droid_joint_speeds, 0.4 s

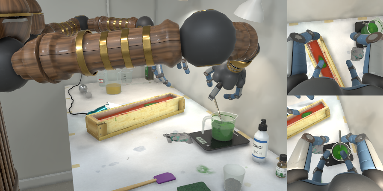R joints 32 98 -103 81 133 -43 87, 828 25 241, 13 70 -70, 57 -63 -52, 60, tips 0 -40 179, 40 0 178, 0 40 179, -40 0 179. L joints 62 95 -87 119 -110 73 11, 735 283 258, 50 -3 -87, 56 -75 35, 133, tips 0 76 179, 76 0 179, 0 -77 179, -76 0 179. Torso joints 385. Camera 219 -895 572, 27 91 -31, 95 -30 -3

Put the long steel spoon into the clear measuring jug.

[0.29, 0.22, 0.11, 0.38, 0.07, -0.01, 0.12, 0.69, 0.000, 0.000, 0.000, 0.000, 0.000, 0.000, 0.000, 0.000, 0.000, 0.000, 0.000, 0.000, 0.00, 0.00, -0.01, -0.01, 0.00, 0.00, 0.00, 0.32, 0.000, 0.000, 0.000, 0.000, 0.000, 0.000, 0.000, 0.000, 0.000, 0.000, 0.000, 0.000, 0.002]
